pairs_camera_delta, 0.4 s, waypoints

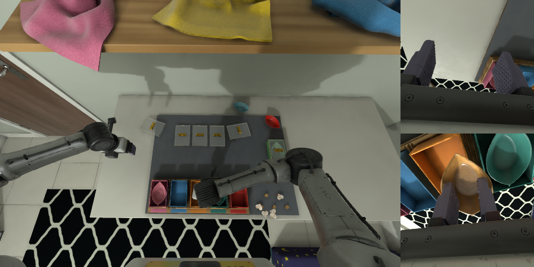R 21 255 665, 0 36 93, 99 16 -6, 29. L -335 73 675, 0 37 93, 100 1 0, 81. Base. Head 0 69. Camera 823, 0 -36 -93

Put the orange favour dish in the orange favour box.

R: position x=-29 y=+10 z=+12 rotation rx=-0.2 ry=-3.8 rz=-8.5 grip=+3 | L: position x=+0 y=+0 z=+0 rotation rx=+0.1 ry=+0.1 rz=-0.1 | base forward=+0 left=+0 turn_left=+0.0 | head pan=+0.1 tilt=+0.0
